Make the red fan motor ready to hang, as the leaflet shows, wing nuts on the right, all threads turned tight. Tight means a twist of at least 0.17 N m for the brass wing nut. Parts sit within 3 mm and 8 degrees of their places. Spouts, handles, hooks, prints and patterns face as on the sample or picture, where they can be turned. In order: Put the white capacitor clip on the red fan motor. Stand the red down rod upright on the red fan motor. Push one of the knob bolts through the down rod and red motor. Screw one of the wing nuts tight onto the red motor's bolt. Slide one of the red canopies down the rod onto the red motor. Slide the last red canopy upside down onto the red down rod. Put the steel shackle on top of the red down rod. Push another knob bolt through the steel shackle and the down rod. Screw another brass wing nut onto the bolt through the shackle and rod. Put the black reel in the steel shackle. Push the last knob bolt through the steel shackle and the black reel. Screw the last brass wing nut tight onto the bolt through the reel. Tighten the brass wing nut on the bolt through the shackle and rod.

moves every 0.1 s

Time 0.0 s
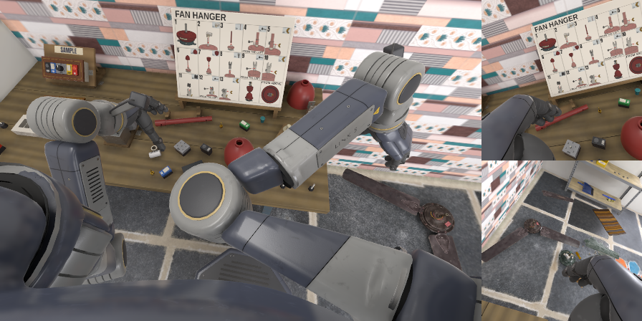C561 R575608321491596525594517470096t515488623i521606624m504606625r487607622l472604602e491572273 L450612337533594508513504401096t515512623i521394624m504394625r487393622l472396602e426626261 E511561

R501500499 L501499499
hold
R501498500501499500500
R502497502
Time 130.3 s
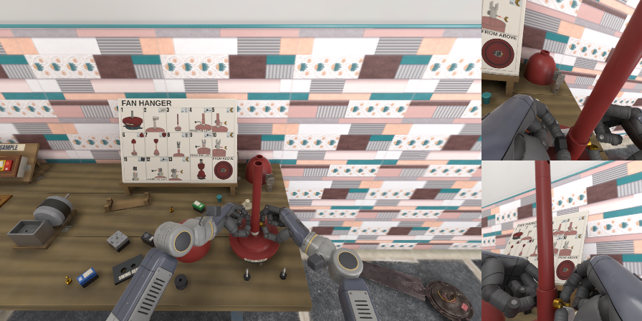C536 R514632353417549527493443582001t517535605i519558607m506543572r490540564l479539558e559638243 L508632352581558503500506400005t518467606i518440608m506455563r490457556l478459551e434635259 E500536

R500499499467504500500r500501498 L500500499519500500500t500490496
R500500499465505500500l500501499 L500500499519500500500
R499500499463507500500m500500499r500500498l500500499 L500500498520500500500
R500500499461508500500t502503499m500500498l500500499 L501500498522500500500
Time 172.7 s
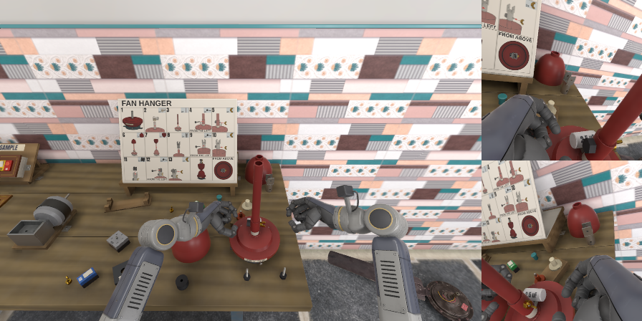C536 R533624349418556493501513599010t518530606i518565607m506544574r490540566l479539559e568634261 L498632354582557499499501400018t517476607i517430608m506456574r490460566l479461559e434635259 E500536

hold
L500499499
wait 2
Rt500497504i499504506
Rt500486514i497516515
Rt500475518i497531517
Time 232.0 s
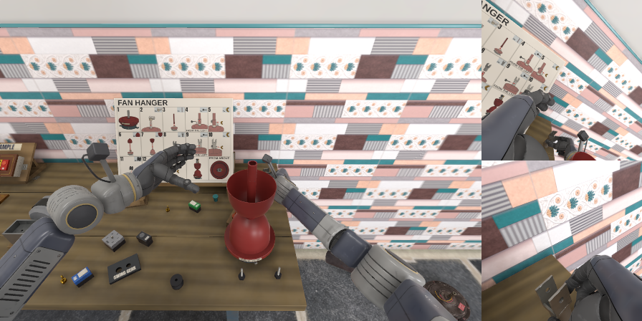C536 R526641415451567556575500566012t515529624i515568625m507545565r490542558l479540552e569605300 L475578351596521519520500402096t515530612i521377613m504376614r488376611l471381590e389606261 E500536

R498459483501488503500t502507499i502491498r500501499
R498454477502483504500t502509498i502490497m500500499l500501499e535495489
R498451473502479504500t502511498i502489497r500501498e539489489
R498448471502478504500t501512497i501488496m500500498e537484491 L500500499
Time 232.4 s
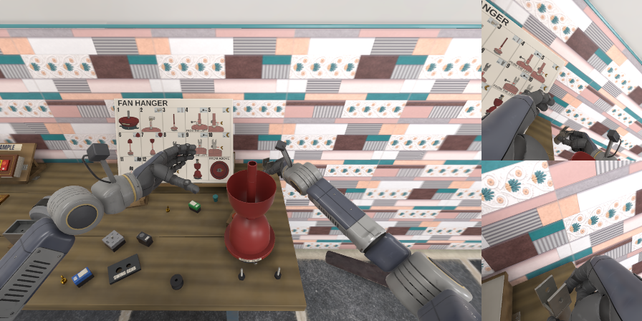C536 R525623406437563545559501581012t515529624i516567625m507545564r490543557l478542552e583603295 L475578351596521519520500402096t515530612i521377613m504376614r488376611l471381590e389606261 E500536

R497448471502479504500t501513496i501487496l500500499e533480493
R497446472502479504500
R497446472502479504500t501512497
R496446471502479504500
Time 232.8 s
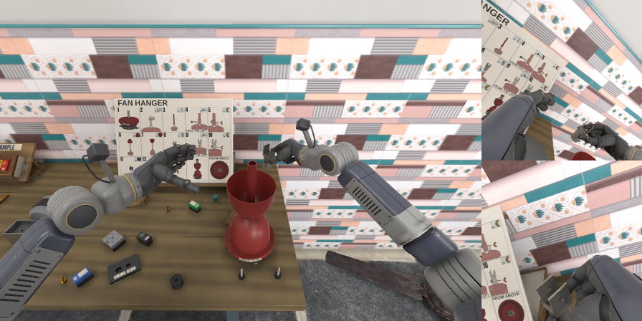C536 R522597391421558522528501596011t516530624i515567625m507545563r490543556l478542551e596595292 L475578352596521519520500402096t515530612i521377613m504376614r488376611l471381590e389606261 E500536

R495446471502480504500
R494447469502480504500e508483502
R493450467502480504500e506484503
R491453464502480504500
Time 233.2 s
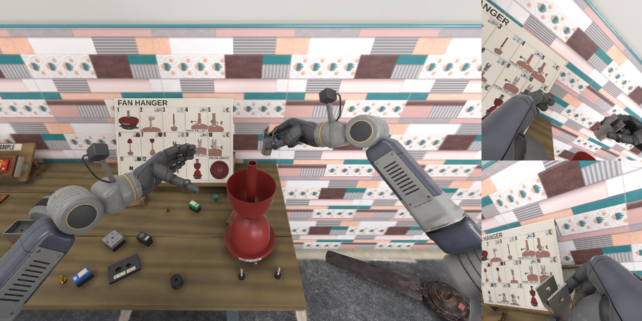C536 R519575377415553499498498600011t516529624i515567625m507545563r490543556l478541551e600588292 L475578352596521519520500402096t515530612i521377613m504376614r488376611l471381590e389606261 E500536

R489457461501480504500
R486466458501481504500
R484475458501482504500e498499502
R486485464501486503500e498502501
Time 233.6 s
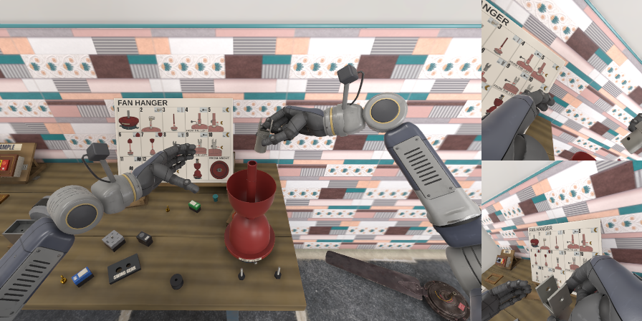C536 R514563360416549479473496596011t516529624i515567625m507545563r490543556l478541551e600586293 L475578352596521519520500402096t515530612i521377613m504376614r488376611l471381590e389606261 E500536

R489494473501490502500e498504500
R494501484500494502500
R497504493500497501500
hold
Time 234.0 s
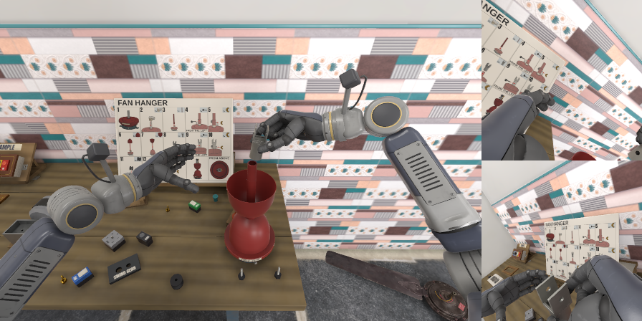C536 R510562352417548471464494593011t516529624i515567625m507545563r490543556l478541551e600588292 L475578352596521519520500402096t515530612i521377613m504376614r488376611l471381590e389606261 E500536

hold
hold
R499505500500497503500
R498511501501494505500
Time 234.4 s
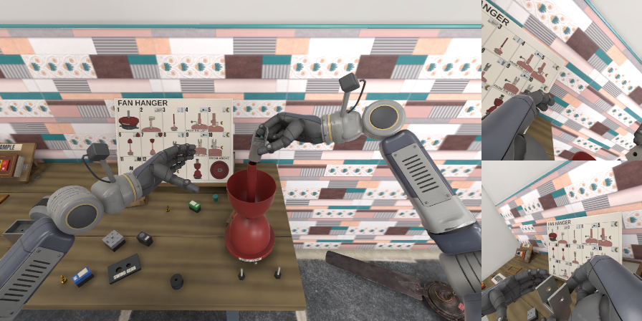C536 R510564352417546468461493592011t516529624i515567625m507545563r490543556l478541551e599589293 L475578352596521519520500402096t515530612i521377613m504376614r488376611l471381590e389606261 E500536

R498510501t500512497
R499505500
R500502499
R500501498
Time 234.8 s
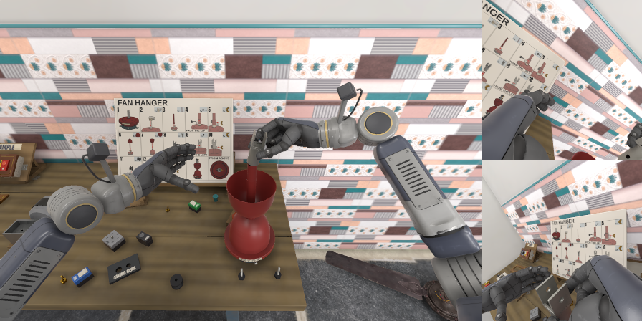C536 R510567353417545466459492591011t515529624i515567625m507545563r490543556l478541551e597593292 L475578352596521519520500402096t515530612i521377613m504376614r488376611l471381590e389606261 E500536

hold
R499500498501500499500
R498500498502499496500
R497500497503500494500
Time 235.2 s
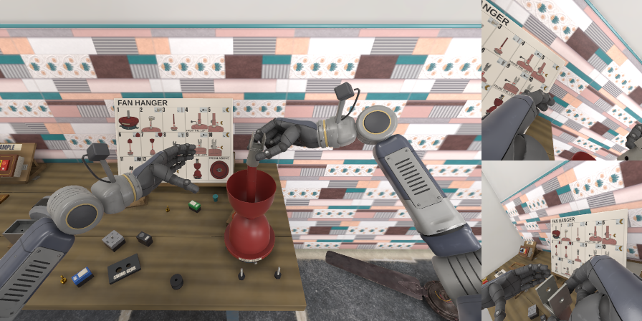C536 R509567352419548467458492590011t515529624i515567625m507545563r490543556l478541551e597592293 L475578352596521519520500402096t515530612i521377613m504376614r488376611l471381590e389606261 E500536

R497499497504500492500
R497499497504500491500
R497500497504500492500
R498501498504500493500
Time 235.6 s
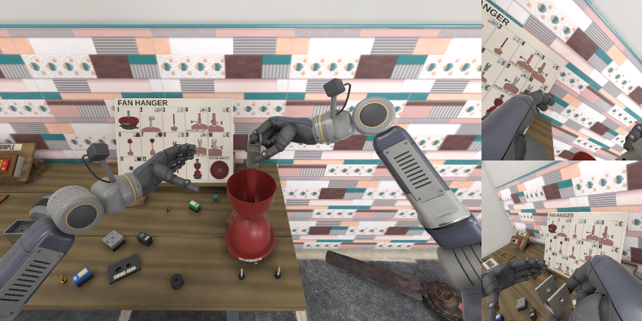C536 R508568352426560470457492590011t515529624i515567625m507545563r490543556l478541551e598587294 L475578352596521519520500402096t515530612i521377613m504376614r488376611l471381590e389606261 E500536

R499500499
hold
hold
hold
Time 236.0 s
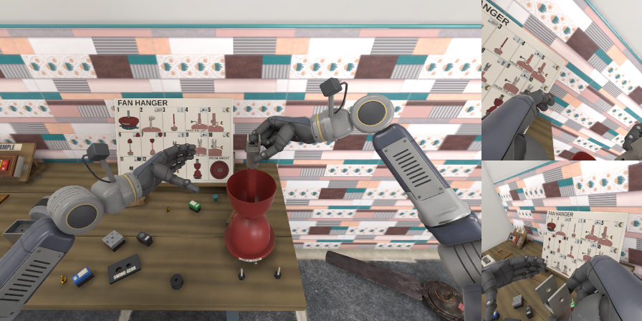C536 R508568352427562471457492590011t515529624i515567625m507545563r490543556l478541551e598585295 L475578352596521519520500402096t515530612i521377613m504376614r488376611l471381590e389606261 E500536

hold
hold
hold
R500501498500505500500
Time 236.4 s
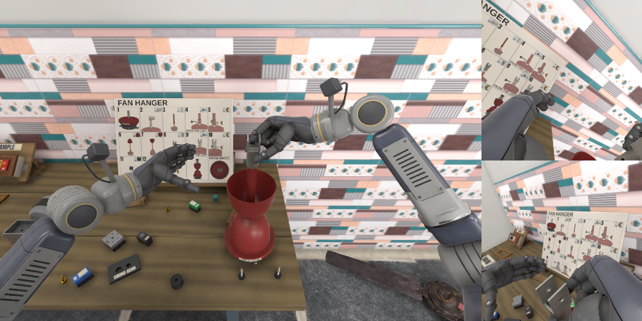C536 R508568352427562472458492590011t515529624i515567625m507545563r490543556l478541551e598586295 L475578352596521519520500402096t515530612i521377613m504376614r488376611l471381590e389606261 E500536

R500503497499509500500e509498493
R500502498499501500500
R500501500500491500500
R500501501500486500500
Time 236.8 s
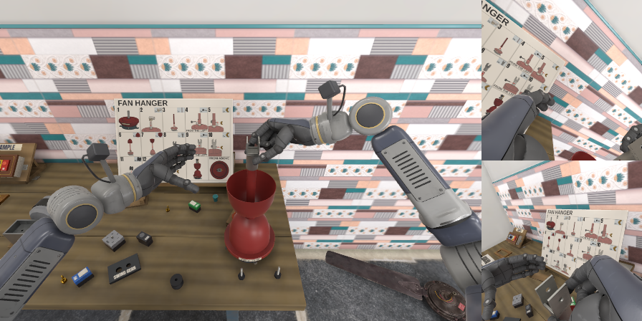C536 R507569352428562469455493589011t515529624i515567625m507545563r490543556l478541551e599585295 L475578352596521519520500402096t515530612i521377613m504376614r488376611l471381590e389606261 E500536

R500501501500487500500
R500500499500498500500
R500499497500510499500
R501499496500515500500
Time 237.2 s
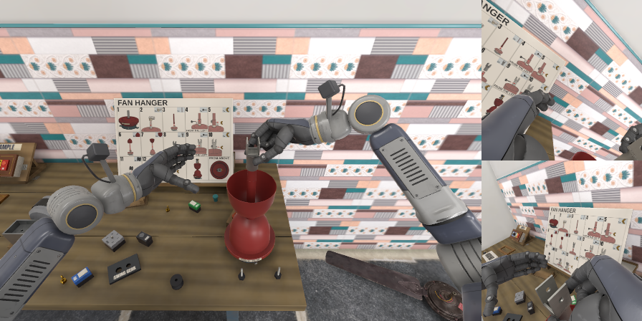C536 R507570351428562470457493590011t515529624i515567625m507545563r490543556l478541551e598585295 L475578351596521519520500402096t515530612i521377613m504376614r488376611l471381590e389606261 E500536

R501500496501514500500 L501499498
R501501499500503500500
R500501501500491500500e494498506
R499501501500491500500
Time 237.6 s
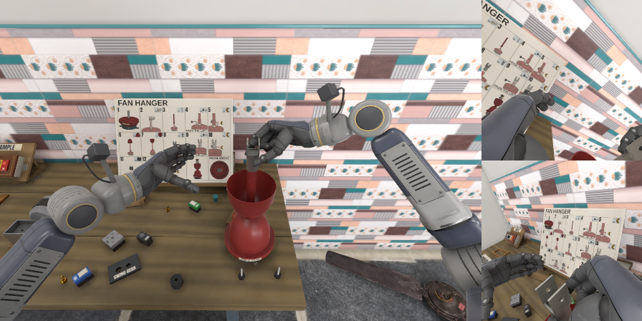C536 R507571352427562470457493590011t515529624i515567625m507545563r490543556l478541551e599586294 L475578352596521519520500402096t515530612i521377613m504376614r488376611l471381590e389606261 E500536

R500499499
hold
hold
hold
